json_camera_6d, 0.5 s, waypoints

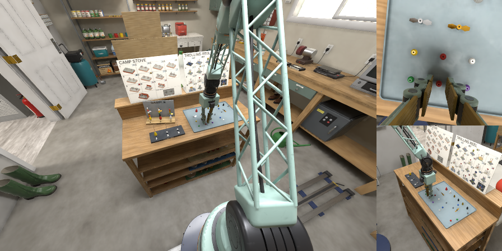R 145 -38 1020, 0 72 70, 94 -24 25, 28. Camera 1583, 0 -71 -70
{"arm": {"position": [0.145, -0.038, 1.020], "rotation": [-0.342, -0.655, 0.673, 0.940, -0.238, 0.246], "gripper": 0.028}}

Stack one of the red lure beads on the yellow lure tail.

{"arm": {"position": [0.145, -0.027, 1.030], "rotation": [-0.342, -0.656, 0.673, 0.940, -0.239, 0.245], "gripper": 0.009}}
